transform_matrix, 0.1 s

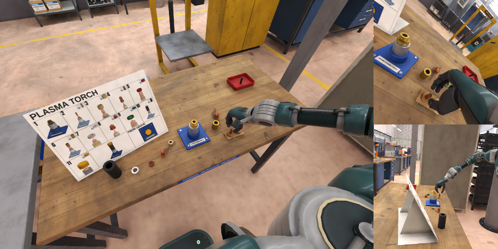R 435 -397 66, -1 0 -100, 100 0 -1, 22, tips 15 28 124, 24 65 125, 7 65 125, -10 40 66, -22 39 60. Base. Head -24 53. Camera 119 -36 658, 56 -24 -80, -40 -92 0
matrix: 0.003 1.000 -0.006 0.435 1.000 -0.003 -0.003 -0.397 -0.003 -0.006 -1.000 0.066; gripper: 0.022; thumb: 0.015 0.028 0.124; index: 0.024 0.065 0.125; middle: 0.007 0.065 0.125; ring: -0.010 0.040 0.066; little: -0.022 0.039 0.060
base: 0.000 0.000 0.000
head: -0.413 0.918

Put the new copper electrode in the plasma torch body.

matrix: 0.003 1.000 0.001 0.436 1.000 -0.003 -0.005 -0.395 -0.005 0.001 -1.000 0.050; gripper: 0.021; little: -0.021 0.039 0.060
